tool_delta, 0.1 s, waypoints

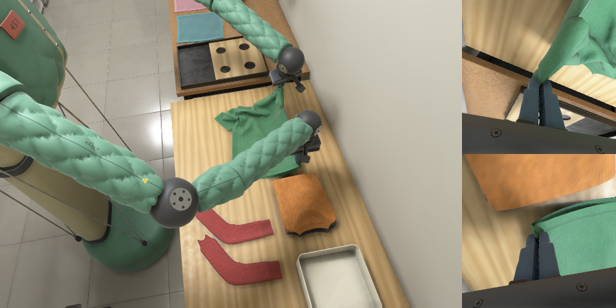R 190 988 627, -1 100 0, -99 -1 -16, 3. L 142 896 932, -7 90 43, -94 8 -33, 4. Base. Camera 1073, -5 83 56, 100 6 0

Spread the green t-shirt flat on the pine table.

R501495525502500501501 L510494516495527500501 B500500500
